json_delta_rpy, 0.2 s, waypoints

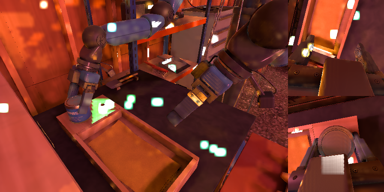R 775 -217 95, 50 0 -87, 1 -100 0, 71. L 649 105 175, 29 -46 -84, -96 -14 -26, 94. Base. Camera 923 248 416, -59 -59 -56, -70 72 -2

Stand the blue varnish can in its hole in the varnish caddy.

{"right": {"position": {"x": -0.2, "y": -0.1, "z": -4.3}, "rotation": {"roll": 0.0, "pitch": -0.1, "yaw": 0.0}, "grip": 0.65}, "left": {"position": {"x": -0.4, "y": 0.1, "z": 0.2}}, "base": {"forward": 0.1, "left": 0.1, "turn_left": 0.0}}
